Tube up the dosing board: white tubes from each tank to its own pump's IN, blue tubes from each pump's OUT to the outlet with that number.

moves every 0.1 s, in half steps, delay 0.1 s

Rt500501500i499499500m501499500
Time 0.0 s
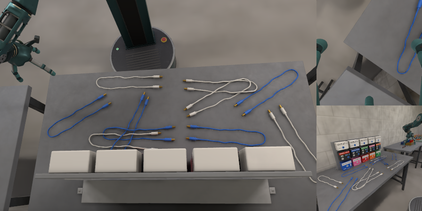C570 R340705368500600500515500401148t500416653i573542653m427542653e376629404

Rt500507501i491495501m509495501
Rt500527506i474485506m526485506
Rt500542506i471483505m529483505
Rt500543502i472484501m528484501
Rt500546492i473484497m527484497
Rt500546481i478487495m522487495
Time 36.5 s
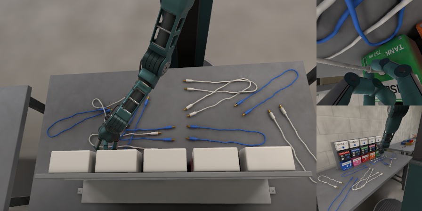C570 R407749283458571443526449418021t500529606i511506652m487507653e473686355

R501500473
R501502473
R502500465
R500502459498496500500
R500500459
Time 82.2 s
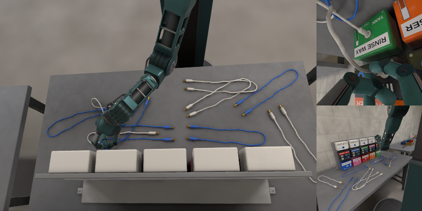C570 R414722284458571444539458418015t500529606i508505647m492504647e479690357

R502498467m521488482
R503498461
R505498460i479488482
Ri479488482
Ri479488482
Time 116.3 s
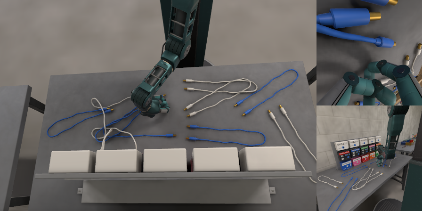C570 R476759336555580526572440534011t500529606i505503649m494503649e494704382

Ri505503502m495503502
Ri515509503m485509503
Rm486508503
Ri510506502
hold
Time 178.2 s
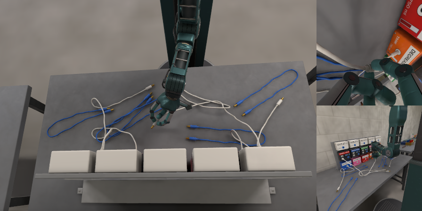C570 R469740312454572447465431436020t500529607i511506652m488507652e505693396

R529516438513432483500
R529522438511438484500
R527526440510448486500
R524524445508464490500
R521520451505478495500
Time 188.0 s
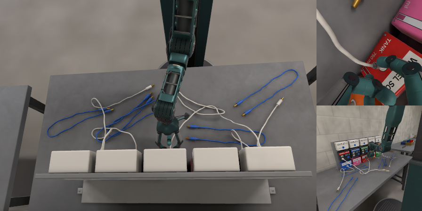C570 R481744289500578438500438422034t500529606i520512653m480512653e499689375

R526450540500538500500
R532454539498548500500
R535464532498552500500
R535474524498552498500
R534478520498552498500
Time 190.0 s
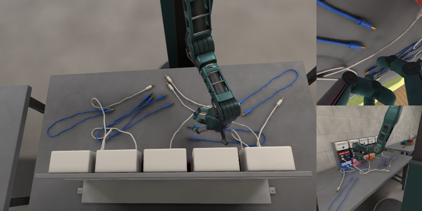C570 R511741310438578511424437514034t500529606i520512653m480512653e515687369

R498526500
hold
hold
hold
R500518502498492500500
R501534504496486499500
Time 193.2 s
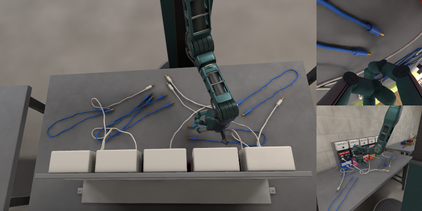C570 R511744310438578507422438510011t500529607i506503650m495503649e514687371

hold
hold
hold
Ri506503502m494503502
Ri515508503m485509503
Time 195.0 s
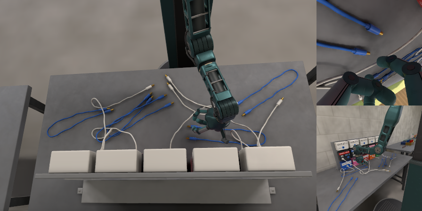C570 R511748310438579505422438511034t500529606i520512653m480512652e514688372

R503542493504504501500
R501538496
R502534498
R500528502
R500516502
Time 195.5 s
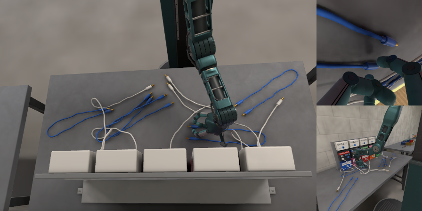C570 R512759309438578508423437511034t500529607i520512653m480512652e516686368

hold
hold
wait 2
Ri483490496m517490496
Ri481489494m518490495
Ri482490493m518490494
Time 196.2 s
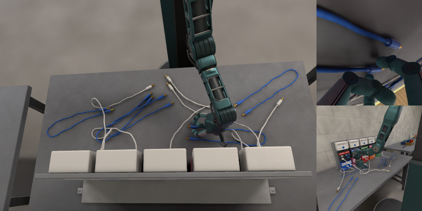C570 R512760309438578508423438511029t500529607i517510652m483510652e515686368

Ri479488488m520489489
Ri479488487m520488488
hold
hold
hold
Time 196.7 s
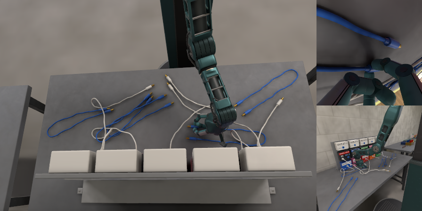C570 R512759309438578508423438511021t500529606i512507652m488507652e515686368

hold
R500488500
R500468500
R500444500
R498430500
R498432502
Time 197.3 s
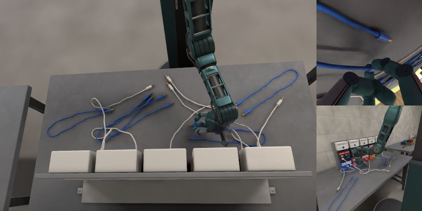C570 R512749309438578507422438511021t500529607i512507652m489507652e515687370

R500448500
R500470500
hold
hold
hold
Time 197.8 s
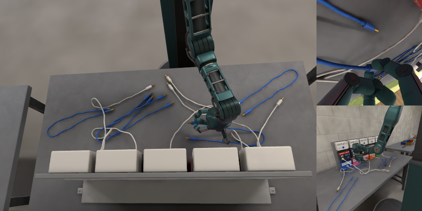C570 R512742310438578508422438511021t500529606i512507652m489507652e515687370

R511494516498508498500
R523486536495518495500
R538480562492526491500
R548476581492532491500
R559478595497528493500
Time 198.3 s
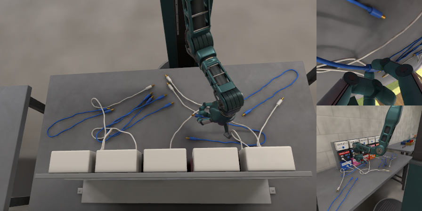C570 R519738321444582514423443527021t500529607i512507652m489507652e514690379

R564482602499522496500
R566490604502514498500
R568498603504506499500
R568516601507498503500
R563534596509494504500
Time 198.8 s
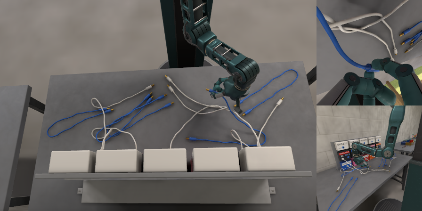C570 R536737347447582520425443534021t500529606i512507653m489506652e512692392

R549558576509492504500
R536572552507492503500
R519574527
R506566509
R498554498500500498500
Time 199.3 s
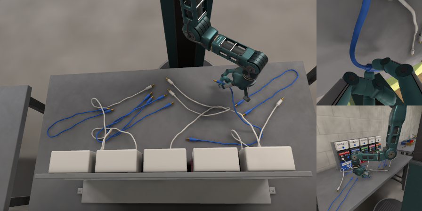C570 R544753360443580521425439527021t500529607i512507653m489506652e513692394

R497542496
R499522496
hold
hold
hold
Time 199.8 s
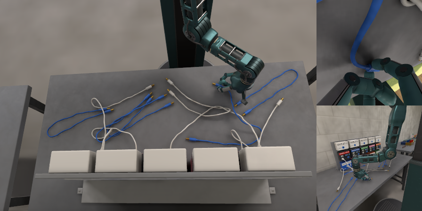C570 R544759359443580520425440527021t500529606i512507653m489506652e513692394

Ri510506500m487507499
Ri513507499m488507498
Ri512507498m488507498
Ri512507499m487508499
Ri502501501m496502501
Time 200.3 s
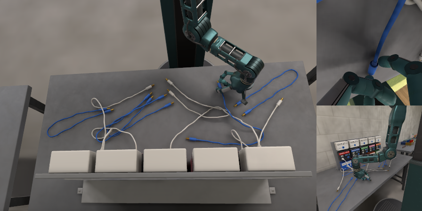C570 R544759359444580520425440527041t500529606i525515651m476514649e513692394

Ri496498501m502499502
Ri493496501m506497502
hold
Ri495497500
Ri494496500m502499501
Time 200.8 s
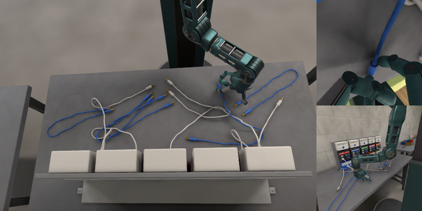C570 R544759359444580520425440527036t500529606i521512653m478512652e513692394

Ri493496499m503498501
Rm504498501
Ri497498499m504498500
Ri501500499m504498499
R500498500i504502499m504498498
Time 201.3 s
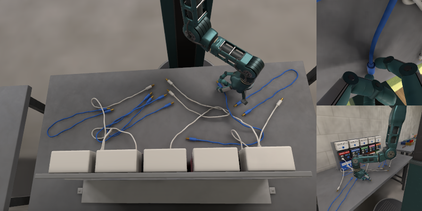C570 R544759359444580520425440527032t500529606i517510653m480512654e513692394

R500480500
R498456498i502501500m498501499
R487430486500496500500
R472416469500490502500
R455416445501482504500
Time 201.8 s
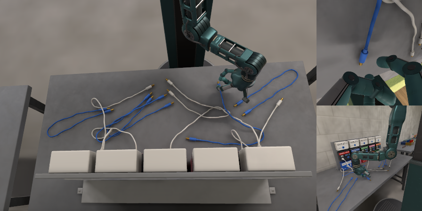C570 R542748357444580519424440526034t500529607i520512652m480512652e512692395

R444426427501478504500
R437442414501474504500
R434456407499472506500
R431468401499472506500
R432480399501472504500
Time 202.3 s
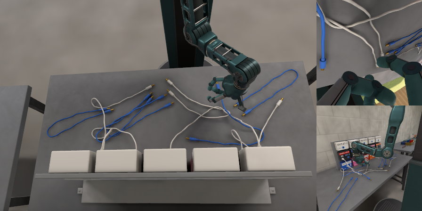C570 R525732334438578505422438508035t500529607i520512652m479512652e514691387

R435494394500472502500
R439506391500474502500
R450518395500476502500
R461530401500480500500
R477536419498488500500
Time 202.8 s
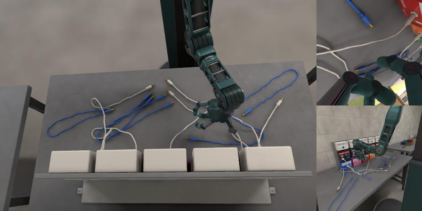C570 R512733309438578494423437492035t500530606i520512652m479512652e514689375

R491538439
R500538459
R503538473
R501534486
R501530494
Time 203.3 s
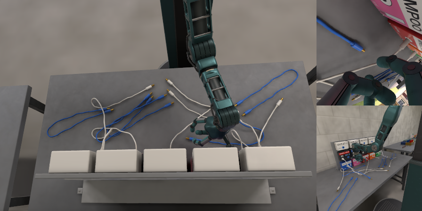C570 R510743297437578491423437490035t500529606i520512652m479512652e515684364

R500518498
hold
hold
hold
hold
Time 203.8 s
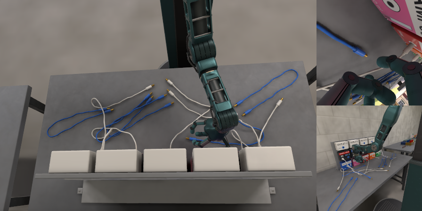C570 R509746296438578491423437490035t500529607i520512652m479512652e515684363

hold
R501518504500498500500
R499536506498496500500
R500542502
R501536496500500502500
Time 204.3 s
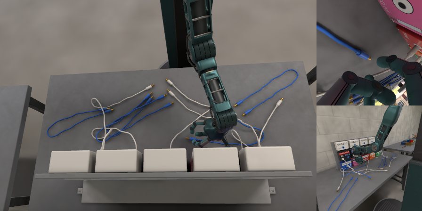C570 R509751297438577489423437489035t500529606i520512652m479512652e515684364

R503532493
R501530496502502500500
R500528500
R500522500500500498500
R500514502
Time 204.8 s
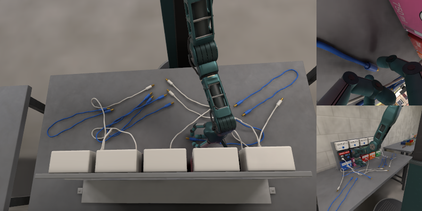C570 R510759296437577491424436489035t500529606i520512652m479512652e516682360

hold
hold
hold
Ri491495500m509495500
Ri482490495m517490496
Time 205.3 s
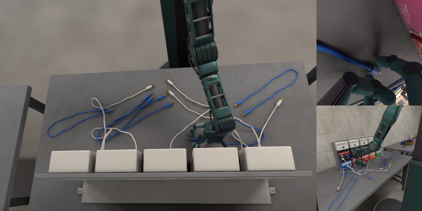C570 R510760296438577491423437489032t500529606i519511652m481511652e516682360

Ri482489493m518490494
Ri480488490m519489491
Ri479488487m521488488
Ri479488486
hold
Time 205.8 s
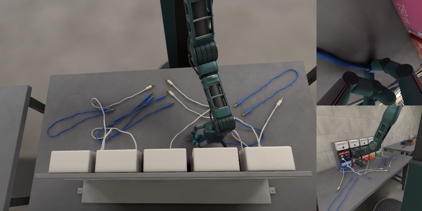C570 R510759296437577490423437489021t500529607i511506652m487507653e516682360

hold
hold
R498488502
R498468502
R500444500
